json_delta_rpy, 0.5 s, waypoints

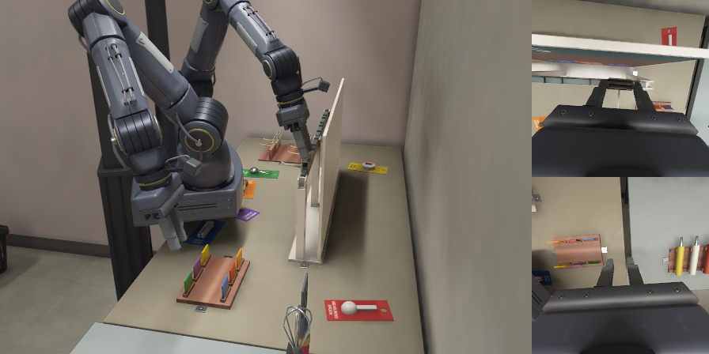R -27 -504 223, 23 -11 -97, -40 -91 0, 24. L 312 -237 286, 26 -17 -95, -43 -90 4, 49. Base. Camera -27 -1351 717, 19 90 -40, 98 -21 0

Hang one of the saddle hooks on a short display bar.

{"right": {"position": {"x": 0.1, "y": -0.1, "z": -0.1}, "rotation": {"roll": -0.1, "pitch": 0.0, "yaw": 0.0}}, "left": {"position": {"x": 0.1, "y": 0.1, "z": -13.2}, "rotation": {"roll": 0.0, "pitch": 0.0, "yaw": -0.2}, "grip": 0.27}, "base": {"forward": 0.1, "left": -0.1, "turn_left": 0.0}}
